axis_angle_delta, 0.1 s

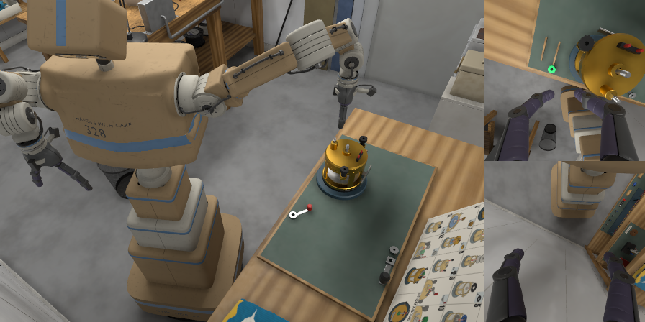R 265 -101 286, 0 0 -100, 0 100 0, 126, tips 0 -74 146, 0 74 147. L -147 652 201, 1 0 -100, 100 -7 1, 32, tips 0 24 146, 0 -24 147. Base. Camera 773 534 999, -66 -17 -74, -16 98 -8

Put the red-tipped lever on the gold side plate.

right position: 0.0 0.0 0.0; rotation: -0.97 0.25 0.00 0.1
left position: 0.3 -0.1 1.3; rotation: -0.30 0.14 0.94 0.3; gripper: 3.3; thumb: 0.0 0.2 0.1; index: 0.0 -0.1 0.0
